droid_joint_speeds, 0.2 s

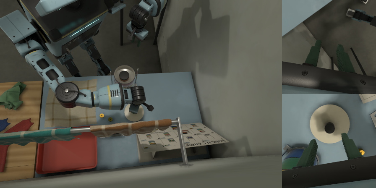R joints 112 8 -95 64 -91 83 -153, 587 -25 103, -1 1 -100, 49 -87 -2, 54. L joints 143 54 -100 138 109 -87 0, 332 206 251, 0 0 -100, -99 -13 0, 34. Torso joints 404. Base. Camera 762 -284 1106, -20 32 -93, 69 72 10

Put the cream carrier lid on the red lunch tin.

[-0.20, -0.07, -0.08, -0.18, -0.11, -0.19, -0.09, 0.51, 0.00, 0.00, 0.00, 0.00, 0.00, 0.00, 0.00, 0.69, 0.000, 0.000, 0.000, 0.00]
